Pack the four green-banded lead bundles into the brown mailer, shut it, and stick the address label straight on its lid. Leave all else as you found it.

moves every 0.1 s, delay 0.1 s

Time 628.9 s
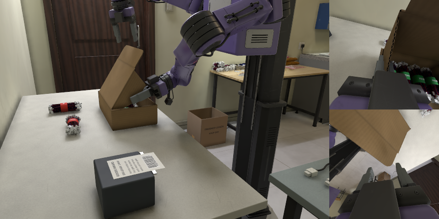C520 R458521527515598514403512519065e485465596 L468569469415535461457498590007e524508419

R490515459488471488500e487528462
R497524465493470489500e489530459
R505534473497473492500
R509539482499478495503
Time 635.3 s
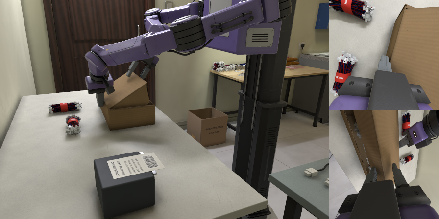C520 R466561512445580478426441468046e485500606 L434581492485590540590495544000e515509437

R504519503494500513500
R504519503494500512500
R504518502495500510500
R503514502496500507500
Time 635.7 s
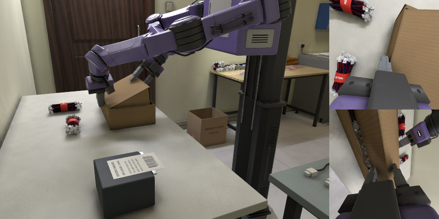C520 R468567513434570473436428472046e487507607 L434581492486590540590495544000e516510436

hold
hold
hold
R500501501502500494500
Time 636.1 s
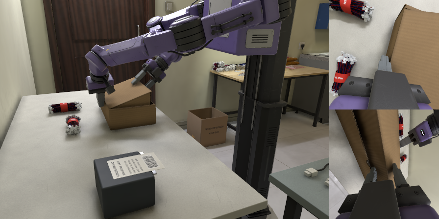C520 R469569513430566471439425474046e488508607 L434581492486590540590495544000e516510436

R500502502504501489500 L501506503
R500502503507501483500 L501494499
R500501503508501481503e495487497 L501479493500500500510
R500500503508501479500 L505461479499500501506
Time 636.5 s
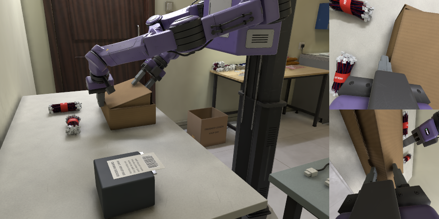C520 R470570514438574475432433472046e487506606 L434581492486590540590494544000e516509436

R502500503508501478500 L511451465497499503500
R504500502509501478500 L525460450494499505500e526473440
R505502503509501478504 L537476441492499506513e535479437
R506505502508501478500 L544490436490499506500e546485437
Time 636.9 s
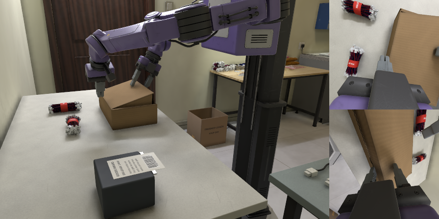C520 R470570515461591485415459467054e484500604 L440566480481591536589500545002e523499416

R506508502508501479500 L546494434489499507507e550485443
R505511502507500480500 L547496434489499507500e555488449
R505514501507500481500 L548496434489499507506e559490455
R503517501506500484500 L548497434489499507500
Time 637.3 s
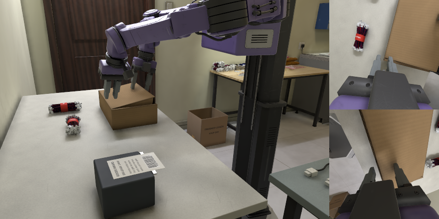C520 R472572515482598493408481465054e483499601 L453564460474593526588512545021e537496401

R502518501505500486500 L547498434489498507505
R501513501503500491500 L546499433488498507500
L545500432488498507503
L543503431487499508500
